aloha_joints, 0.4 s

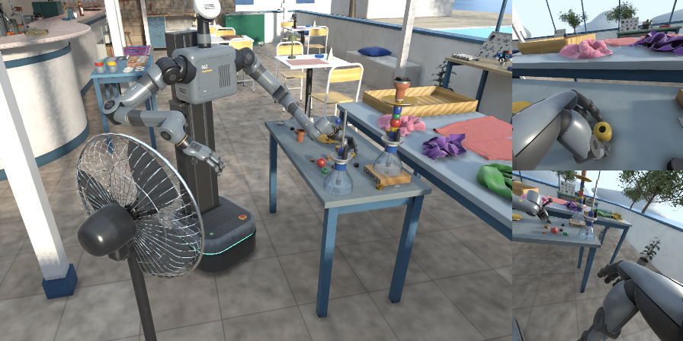R joints -24 57 7 130 77 -59 0, 406 -290 832, -15 32 -94, 91 42 0, 96, tips 17 -17 120, 30 110 121, 6 111 122, -18 111 119. L joints 19 43 -36 73 0 -66 138, 631 460 716, 50 0 -87, 0 -100 0, 22, tips 17 -19 123, 26 -72 125, 6 -44 75, -13 -40 67. Torso joints 621. Base. Camera 1524 -1078 1492, -65 62 -45, 70 72 -1
[0.330, 0.749, -0.627, 1.278, -0.005, -1.156, 2.409, 0.23, 0.017, -0.019, 0.123, 0.026, -0.072, 0.125, 0.006, -0.044, 0.075, -0.013, -0.040, 0.067, -0.420, 0.993, 0.123, 2.268, 1.344, -1.024, -0.009, 1.00, 0.017, -0.017, 0.120, 0.030, 0.110, 0.121, 0.006, 0.111, 0.122, -0.018, 0.111, 0.119, 0.621, 0.000, 0.000, 0.000]

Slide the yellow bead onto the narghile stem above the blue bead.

[0.330, 0.749, -0.627, 1.279, -0.005, -1.156, 2.409, 0.16, 0.017, -0.022, 0.123, 0.026, -0.068, 0.125, 0.006, -0.043, 0.074, -0.013, -0.040, 0.066, -0.420, 0.993, 0.123, 2.268, 1.344, -1.024, -0.009, 1.00, 0.017, -0.017, 0.120, 0.030, 0.110, 0.121, 0.006, 0.111, 0.122, -0.019, 0.111, 0.119, 0.621, 0.000, 0.000, 0.000]
